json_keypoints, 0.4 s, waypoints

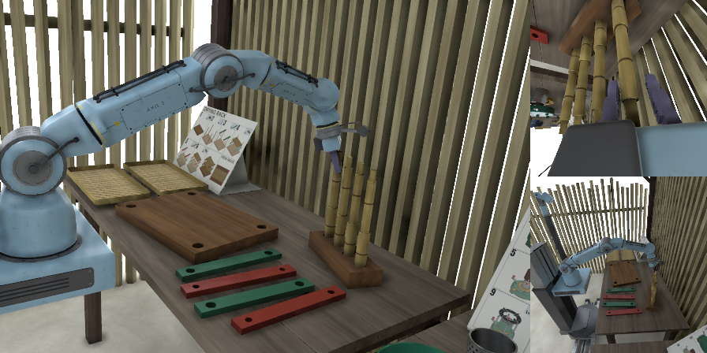R 788 -81 987, 24 -25 -94, 71 70 0, 34. Base. Camera -93 -967 1308, 56 78 -28, 82 -57 8
{"arm": {"points": [759.7, -51.3, 1100.3, 769.0, -99.8, 987.6, 807.4, -61.8, 987.4]}, "base": [0.0, 0.0, 0.000]}

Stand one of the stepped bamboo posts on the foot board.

{"arm": {"points": [759.3, -52.7, 1099.8, 781.4, -88.0, 986.8, 795.4, -73.8, 986.8]}, "base": [0.0, -0.2, 0.000]}
